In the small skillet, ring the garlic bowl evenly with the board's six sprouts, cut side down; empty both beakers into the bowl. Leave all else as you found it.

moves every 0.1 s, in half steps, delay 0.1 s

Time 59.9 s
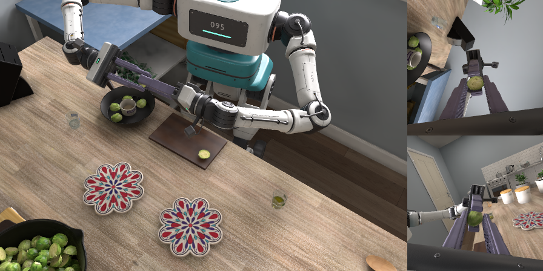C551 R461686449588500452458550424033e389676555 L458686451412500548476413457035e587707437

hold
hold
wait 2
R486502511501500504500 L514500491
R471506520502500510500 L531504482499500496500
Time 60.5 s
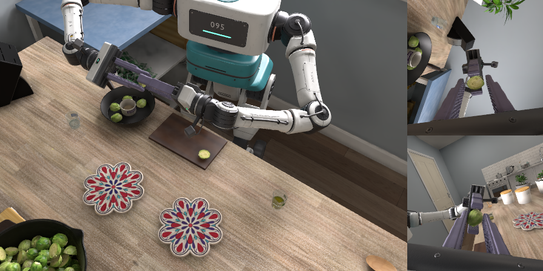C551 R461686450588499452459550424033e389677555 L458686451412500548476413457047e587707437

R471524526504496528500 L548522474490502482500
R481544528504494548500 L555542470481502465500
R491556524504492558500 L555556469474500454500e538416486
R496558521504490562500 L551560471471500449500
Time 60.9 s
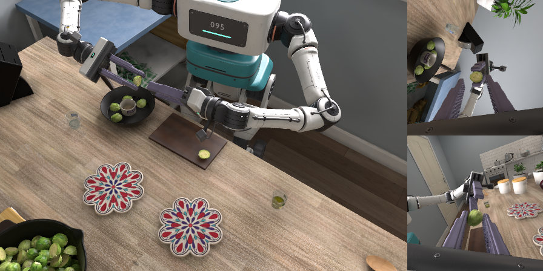C551 R456691455587519454451542424033e390675561 L468691446414516548464415463047e594701436

R498558521507488564500e503462485 L551562471469500447500
R496558521509488564500e504460479 L551562471471502447500
R496558521508484562500e506456468 L553560469471502447500
R494556522510480561500 L553558469469500447500
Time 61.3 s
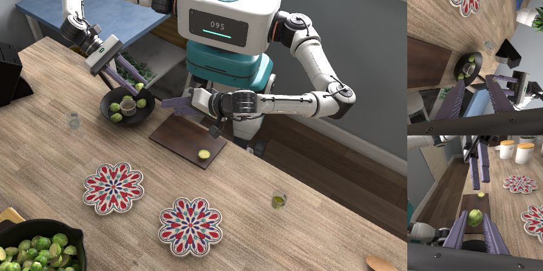C551 R455704460572559463443520421033e390668558 L479704439428557540433429481047e597684434

R492554522512480561500 L555556469469500447500
R491552524516478558500 L557556468471500447500
R491550524517476556500e527440433 L557554468471500447500
R491548524519474555500e536436425 L557552468471502447500
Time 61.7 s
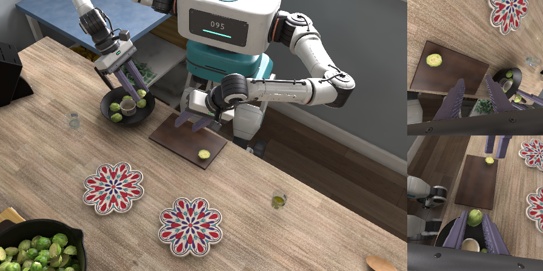C551 R453716465543588479451503413033e393657547 L491717432458587524410458494047e591672433

R491550524519474553500e543444420 L555554470471502449500
R490552522518478547500 L549556472474500454500
R495548515513484532500 L533550481482500471500
R497540507507492517500 L515538493491500487500
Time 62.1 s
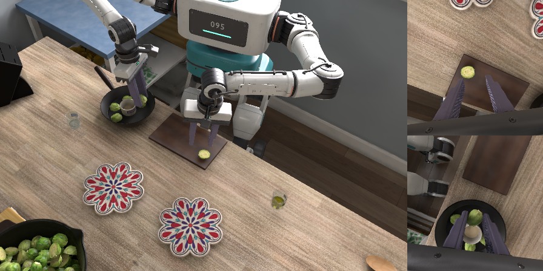C551 R451727470507600497467499405033e402645531 L503729426494600504400494499047e582666433

R498524502 L504522499
R500508502 L500508500
hold
hold
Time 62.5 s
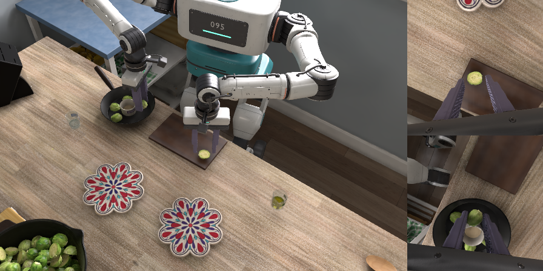C551 R451732471500600500471500404033e404645526 L505734424500600501400500499047e580667433

R502512498
R502524498
R500536500
R500540500 L500502500500500498500
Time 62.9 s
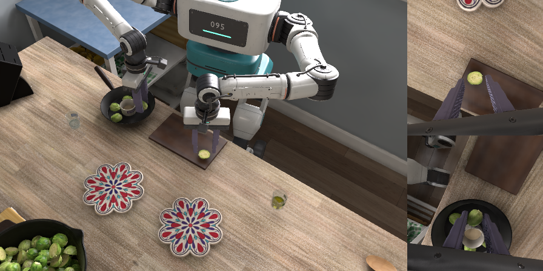C551 R451735471500600500471500404033e404646525 L505734424499600501400499499047e580667433

R502536500500498500500 L500512500
R502528498500498500509e500504492 L500524500500500500497
R500516500 L500530500500500500496
L500526498
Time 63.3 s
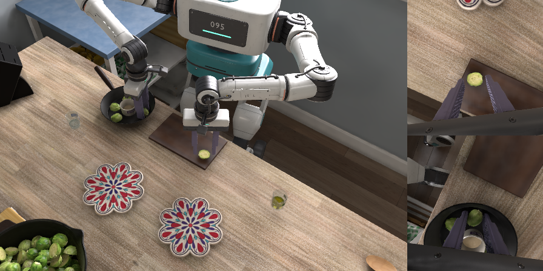C551 R451743470500600500472500404033e404649522 L505737424500600501400500499047e580668433

L500516500
L500506500498500500497e498496500
Le498494500
L500498500500502500497
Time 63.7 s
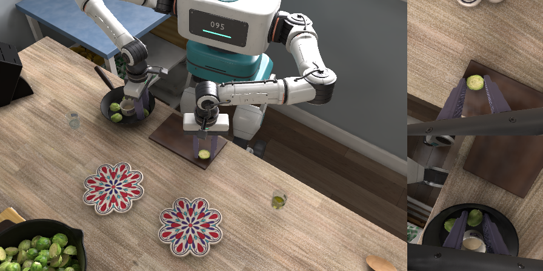C551 R451743470500600500472500404033e404649522 L505741424500600500400500499040e580669433

L500500500
hold
hold
L500500500500500500508
hold
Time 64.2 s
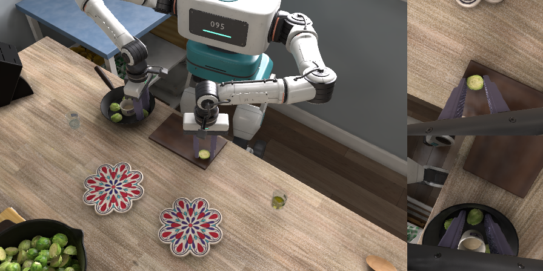C551 R451743470500600500472500404042e404648522 L505740424500600500400500500037e579669433

hold
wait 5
L500500500500500500497
hold
L500500500500500500496
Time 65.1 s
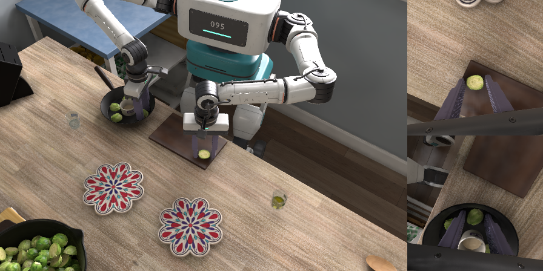C551 R451743470500600500472500404042e404648522 L505740424500600500400500500045e579669433

hold
L500500500500500500497
hold
L500500500500500500497
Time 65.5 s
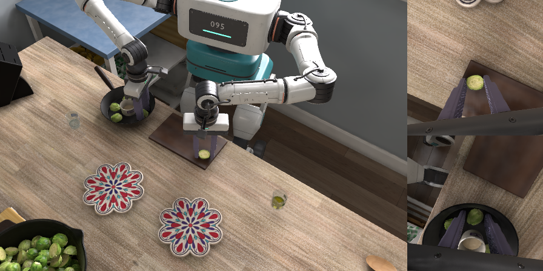C551 R451743470500600500472500404042e404648522 L505740424500600500400500500038e579669433

hold
hold
hold
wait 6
R500480498 L500500500500498500500
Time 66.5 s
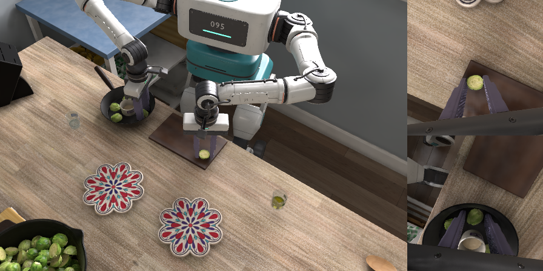C551 R451743470500600500472500404042e404648522 L505740424500600500400500500036e579669433

R500454498497502496500 L500498500
R501424494493508485500 L500496500
R502404491488514472500 L500494500
R503412485483520458500 L500492500
